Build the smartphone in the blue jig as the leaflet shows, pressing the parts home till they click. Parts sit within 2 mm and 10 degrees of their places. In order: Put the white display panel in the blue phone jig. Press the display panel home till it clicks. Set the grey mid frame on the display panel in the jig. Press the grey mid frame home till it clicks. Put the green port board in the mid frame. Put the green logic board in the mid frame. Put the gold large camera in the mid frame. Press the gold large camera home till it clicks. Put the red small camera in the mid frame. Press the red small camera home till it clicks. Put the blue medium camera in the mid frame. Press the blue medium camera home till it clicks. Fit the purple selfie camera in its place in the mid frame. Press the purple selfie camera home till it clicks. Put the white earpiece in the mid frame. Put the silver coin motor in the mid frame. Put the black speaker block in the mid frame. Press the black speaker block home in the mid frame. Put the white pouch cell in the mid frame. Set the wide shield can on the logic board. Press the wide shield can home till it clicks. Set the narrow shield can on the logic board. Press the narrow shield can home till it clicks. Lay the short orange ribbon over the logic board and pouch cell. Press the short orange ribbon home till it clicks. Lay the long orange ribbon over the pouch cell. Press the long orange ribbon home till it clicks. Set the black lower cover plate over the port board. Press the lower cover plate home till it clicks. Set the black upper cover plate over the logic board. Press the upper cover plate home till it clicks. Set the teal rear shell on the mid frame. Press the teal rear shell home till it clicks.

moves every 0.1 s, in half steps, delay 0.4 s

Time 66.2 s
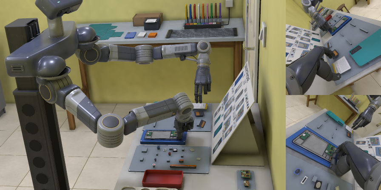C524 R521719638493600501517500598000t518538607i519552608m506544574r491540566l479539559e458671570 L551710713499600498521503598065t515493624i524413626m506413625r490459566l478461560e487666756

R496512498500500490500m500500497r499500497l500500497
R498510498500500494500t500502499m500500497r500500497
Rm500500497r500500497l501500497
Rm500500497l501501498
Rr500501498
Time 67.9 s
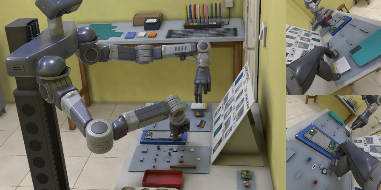C524 R516717624501600502518498598003t518534606i518561607m507543574r490541564l479540558e446672560 L551710713499600498521503598065t515493624i524413626m506413625r490459566l478461560e487666756

R491506482l501500501
R496502494
R498500498l500500501
hold
hold
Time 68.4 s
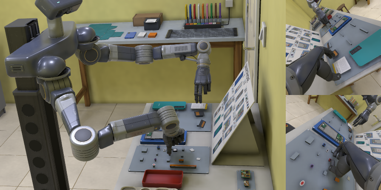C524 R510719610500600502517498598005t518533606i518562608m507543574r490540566l479539559e437673556 L551710712499600498521503598065t515493624i524413626m506413625r490459566l478461560e487666756

hold
R498506502
R498514502
R498514500
R498508500500498498500
R498504502
hold
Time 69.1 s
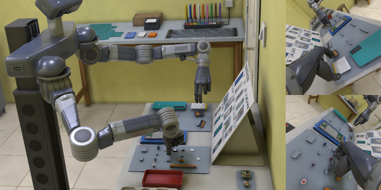C524 R510721610500600502517498598005t518532606i518562608m507543574r490540566l478539560e437674556 L551710712499600498521503598065t515493624i524413626m506413625r490459566l478461560e487666756

hold
Rt500504500i501496500
Rt500505500
Ri501495500
Ri500495500
Rt500498500i499500500
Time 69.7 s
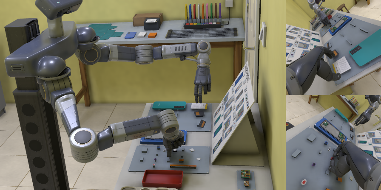C524 R510722610501600502516498599005t518533606i518561608m507543574r490540566l478539560e437675556 L551710712499600498521503598065t515493624i524413626m506413625r490459566l478461560e487666756

Rt500499498i500498498m500500499r500500499l501500499
Rm500500497r500500497l501500497
Rt500502499i500497499
Ri500498500m500500497r500500497l500500497
Rm500500497r500501498
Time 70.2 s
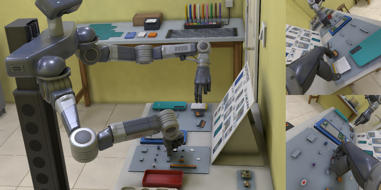C524 R510722610501600502516498599000t518536607i518557608m507543574r490540566l478539560e437675556 L551710713499600498521503598065t515493624i524413626m506413625r490459566l478461560e487666756

Rl500501498
Rr499501499
R498494500
R498488500
R500480506
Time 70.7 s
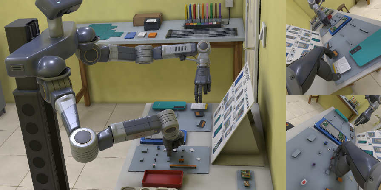C524 R510722610501600502517498599000t517535606i519556608m507543569r491540562l479539556e437675556 L551710712499600498521503598065t515493624i524413626m506413625r490459566l478461560e487666756

R501474516
R503476538500502500500
R504482562500504502500e532490513
R507494580e539492519
R509504588500502500500e545498528
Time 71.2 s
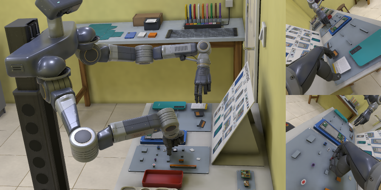C524 R510719611501600502517498599000t517535606i519556608m507543569r490541561l479540555e438674556 L551710712499600498521503598065t515493624i524413626m506413625r490459566l478461560e487666756

R509508584e541504529
R506508570502504500500e537504529
R502508546
R501506524
hold
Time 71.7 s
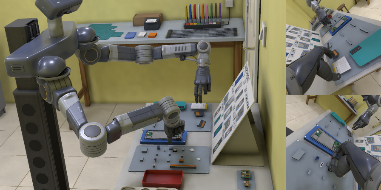C524 R512717630500600502519498598000t517535606i519556608m507543569r490541561l479540555e448672562 L551710713499600498521503598065t515493624i524413626m506413625r490459566l478461560e487666756

R498500500
hold
hold
hold
hold
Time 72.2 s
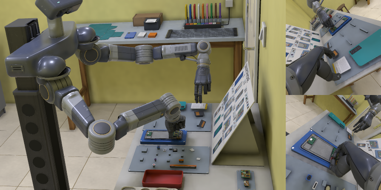C524 R513719639500600502521498598000t517535606i519556608m507543569r490541561l479540555e451673564 L551710713499600498521503598065t515493624i524413626m506413625r490459566l478461560e487666756

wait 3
R500502500
R500504500500500502500
R498504500
R498504500500502502500
Rt500501500i500499500
Rt500499500i500501500
Rt500497500i500502500
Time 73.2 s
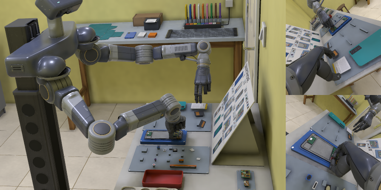C524 R514720639499600502520498598000t517535606i519556608m507543569r490541561l479540555e451673565 L551710713499600498521503598065t515493624i524413626m506413625r490459566l478461560e487666756

Ri500503500
Rt500499500i499504500m500500502r500500502l500500502
R498498500m500500504r500499503
R498494500
R498490500t500504500i500496500m499500504r500500503l501499503
